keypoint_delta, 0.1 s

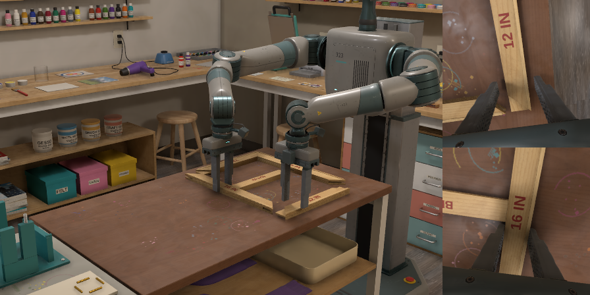R 5 693 1777, 0 100 0, -74 0 -67, 40. L 217 671 1605, 0 100 0, 67 0 -74, 62. Base. Camera 1510, 0 30 95, 100 0 0

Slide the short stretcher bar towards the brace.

R500501500493500493508500506 L500521499499500500499500500 B500500500
